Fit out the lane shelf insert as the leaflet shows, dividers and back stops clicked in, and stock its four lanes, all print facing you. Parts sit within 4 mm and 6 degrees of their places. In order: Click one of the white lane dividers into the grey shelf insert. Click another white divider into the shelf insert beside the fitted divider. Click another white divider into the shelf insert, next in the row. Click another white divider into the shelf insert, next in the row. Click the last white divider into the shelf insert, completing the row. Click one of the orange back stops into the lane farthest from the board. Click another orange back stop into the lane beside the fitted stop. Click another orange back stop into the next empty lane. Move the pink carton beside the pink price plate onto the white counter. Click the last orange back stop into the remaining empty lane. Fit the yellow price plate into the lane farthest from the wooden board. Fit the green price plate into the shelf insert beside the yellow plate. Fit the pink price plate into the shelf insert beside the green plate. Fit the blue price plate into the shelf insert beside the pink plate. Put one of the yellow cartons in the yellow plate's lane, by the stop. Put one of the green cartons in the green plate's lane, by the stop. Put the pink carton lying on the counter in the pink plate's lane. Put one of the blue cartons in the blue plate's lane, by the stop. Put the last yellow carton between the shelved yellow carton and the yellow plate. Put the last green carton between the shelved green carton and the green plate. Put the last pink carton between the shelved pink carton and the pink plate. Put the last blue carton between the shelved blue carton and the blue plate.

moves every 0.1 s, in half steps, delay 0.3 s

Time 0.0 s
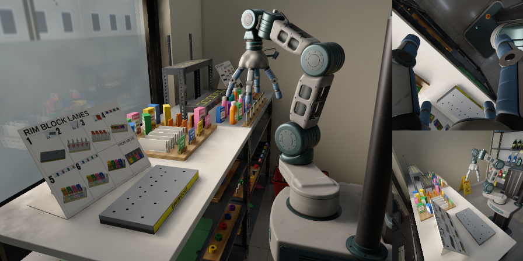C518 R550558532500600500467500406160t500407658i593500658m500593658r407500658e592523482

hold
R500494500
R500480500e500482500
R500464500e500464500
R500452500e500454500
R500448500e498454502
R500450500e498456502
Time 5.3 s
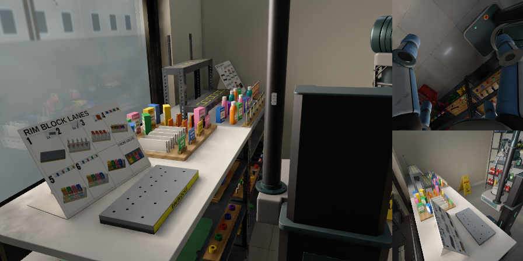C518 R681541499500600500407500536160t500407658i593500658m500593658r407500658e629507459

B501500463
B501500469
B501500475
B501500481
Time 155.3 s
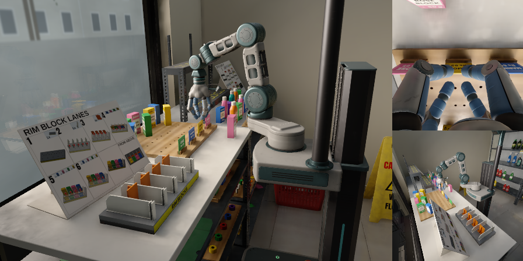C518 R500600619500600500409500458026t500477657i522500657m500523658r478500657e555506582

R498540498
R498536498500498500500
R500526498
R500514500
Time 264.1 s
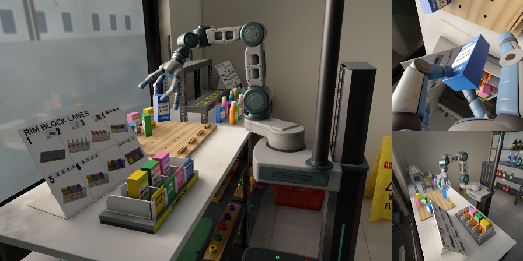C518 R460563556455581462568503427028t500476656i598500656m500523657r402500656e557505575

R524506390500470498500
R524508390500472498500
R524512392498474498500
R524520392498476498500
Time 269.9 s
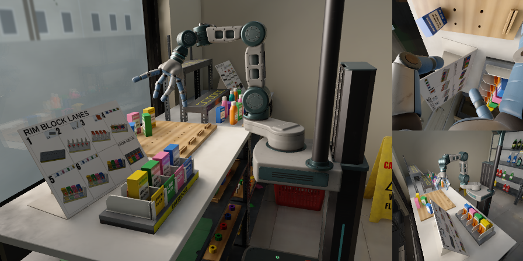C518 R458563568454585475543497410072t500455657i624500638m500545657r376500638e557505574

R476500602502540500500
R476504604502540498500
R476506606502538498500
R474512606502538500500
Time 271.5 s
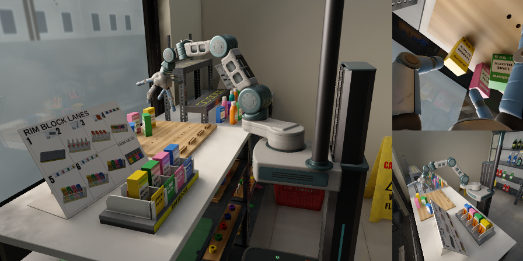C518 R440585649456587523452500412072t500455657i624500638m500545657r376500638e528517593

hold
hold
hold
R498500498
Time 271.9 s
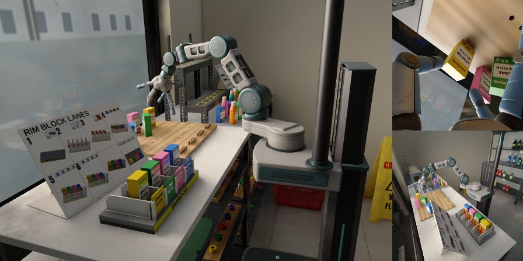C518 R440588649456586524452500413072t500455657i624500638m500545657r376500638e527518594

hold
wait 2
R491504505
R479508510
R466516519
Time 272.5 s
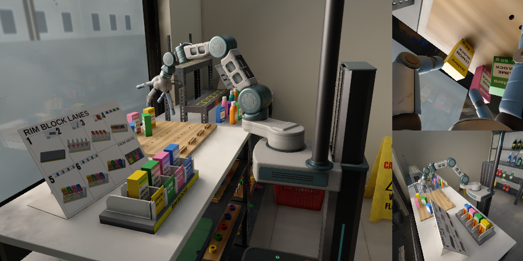C518 R440588649456586524452500412072t500455657i624500638m500545657r376500638e527518594

R460524522500502500500
R470532519
R481536510
R491532505
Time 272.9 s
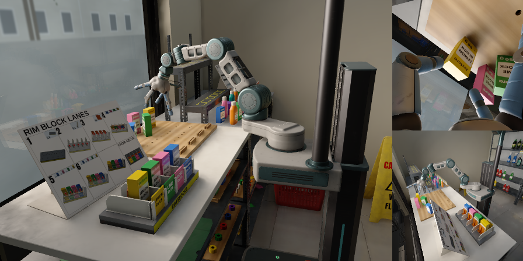C518 R436590651456587524452500412072t500455657i624500638m500545657r376500638e523521596

R500526502
R500514500
hold
hold
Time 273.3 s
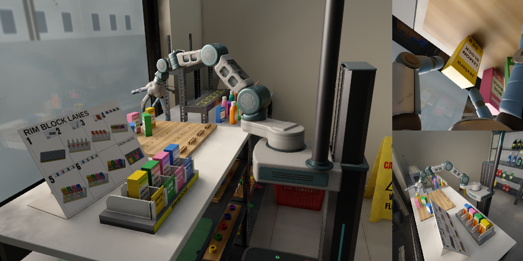C518 R431596654456587524451500413072t500455657i624500638m500545657r376500638e518526598

Rt500505501m500495501
Rt500502500m500497500
Rt500512497i498500502m500482495r504500504
Rt500505500i501500500m500495500r499500500
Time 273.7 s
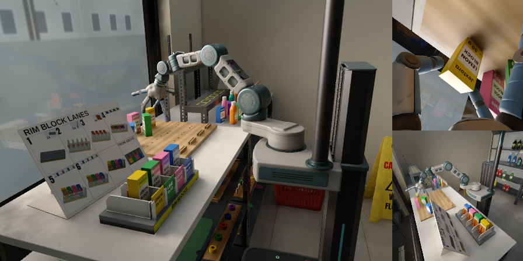C518 R431599654456587524451500413071t500455657i624500638m500545657r376500638e518527598

Rm500497501r499500499
Rt500506499i499500501m500490498r500500499
Rt500517493i495500505m500472488r503500503
Rt500524489i493500506m500463480r507500506
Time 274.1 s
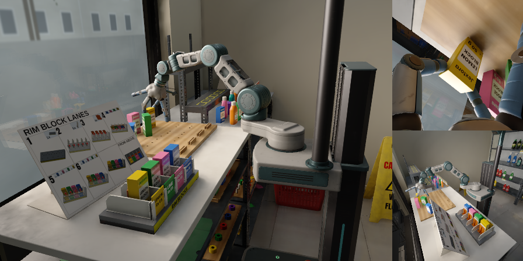C518 R431599654456587524451500413056t500462657i624500638m500537657r377500639e518527598

Rt500520491i493500506m500468484r507500505
Rt500521492i493500505m500467484r507500505
Ri493500505r507500505
Ri493500505r507500505
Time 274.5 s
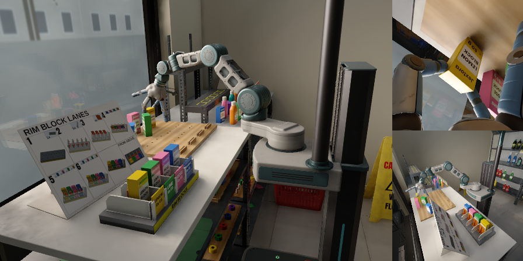C518 R431599654456587524451500413051t500464656i619500643m500535656r381500642e518527598

Rt500520493i493500505m500468485r507500505
Ri493500505r507500505
R502492500i494500503r507500504
R502478498i498500501r507500504
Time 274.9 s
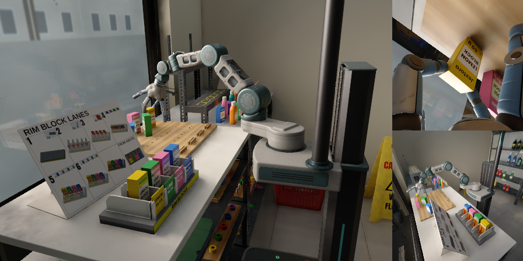C518 R431599654456587524451500413052t500464656i611500649m500535656r389500648e518527598

R507460489t500519493i499500500m500469486
R519446472i496500502m500470486r505500502
R535440451
R548442434i496500502r503500501e560446457
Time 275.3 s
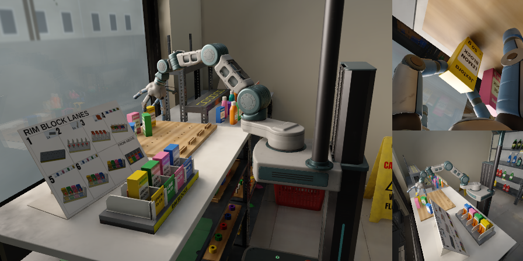C518 R431597654456587524451500413052t500464656i604500653m500535656r397500653e518526598

R555450423
R560458417i497500501
R558462413
R557466411
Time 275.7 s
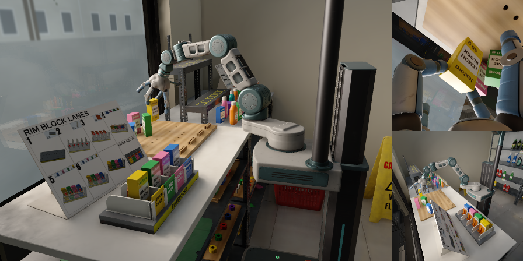C518 R438585644456586525451500413052t500464656i601500654m500535656r402500655e527517591

R551470406
R543474402
R536478397
R532480395
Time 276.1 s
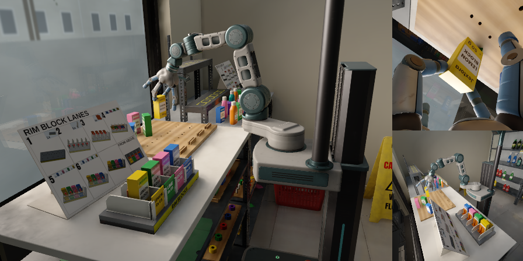C518 R452576624455586525451500413052t500464656i598500655m500535656r402500655e543507579

R526482392
R520484391500498498500
R516486391500496498500
R514488389498496498500
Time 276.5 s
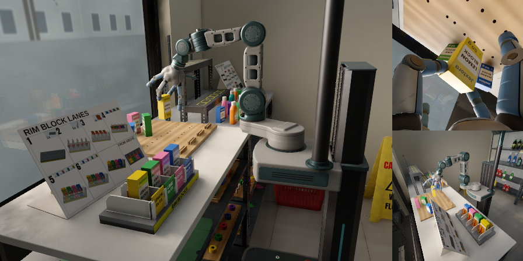C518 R459572605455586525451499413052t500464656i598500655m500535656r402500655e556505569

R510490388498496498500
R506490388500496498500
R504492388500496498500
R505492386500496498500
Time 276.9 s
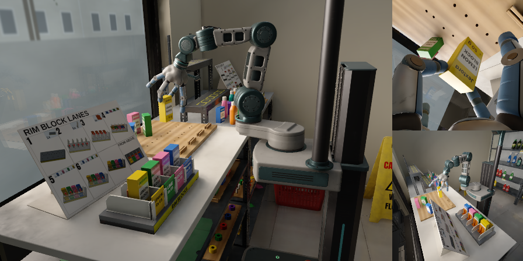C518 R463568579455586523453499412052t500464656i598500655m500535656r402500655e563506563

R503494386500496498500
R501494388500494498500e464496475
R500494390
R500494392500496500500
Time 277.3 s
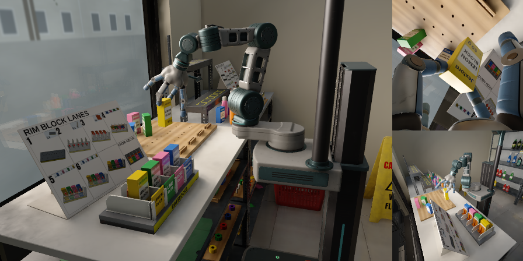C518 R464567559455586522455500411052t500464656i598500655m500535656r402500655e561507559

R501494388500494500500
R501494388500494500500
R502494390500496500500
R502496390500496500500
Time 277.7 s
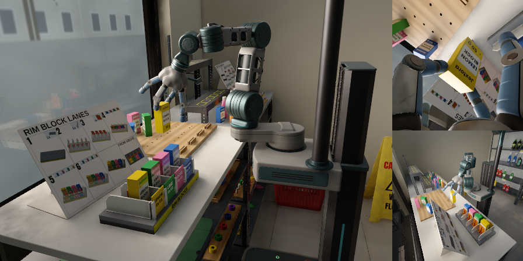C518 R464565532454586521458500409052t500464656i598500655m500535656r402500655e554506552

R502496390500494500500
R500496392
R502496392500496500500
R502496390500496500500
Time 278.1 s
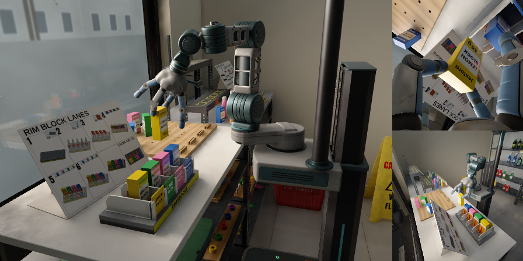C518 R465564511454586520461500408052t500464656i598500655m500535656r402500655e546505539

R502496390500496500500
R502498390500496502500
R502502390
R502504390
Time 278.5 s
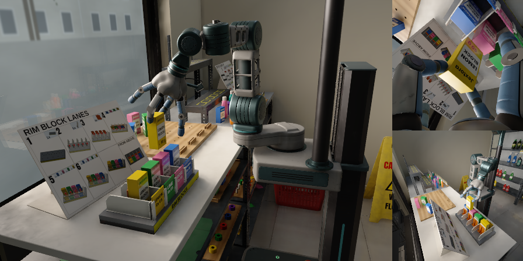C518 R465563488454587518464500407052t500464656i598500655m500535656r402500655e541505521

R502510392500498500500e500524390
R504520394e510526390
R505532406e510526413
R503544430e503522446
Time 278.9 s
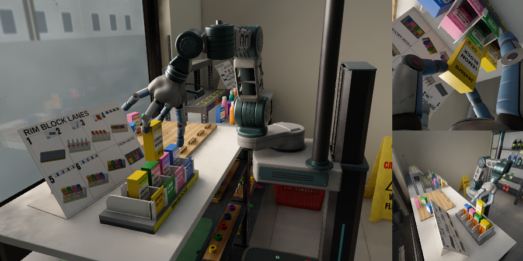C518 R466564465453587517465500406052t500464656i598500655m500535656r402500655e538509499

R498546460
R500542484
R501528494
R500512500
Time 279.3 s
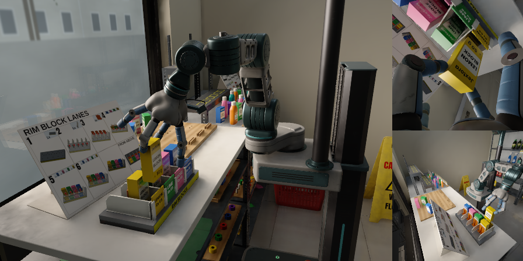C518 R467572444453587518466501406052t500464656i598500655m500535656r402500655e539515480

hold
hold
hold
hold
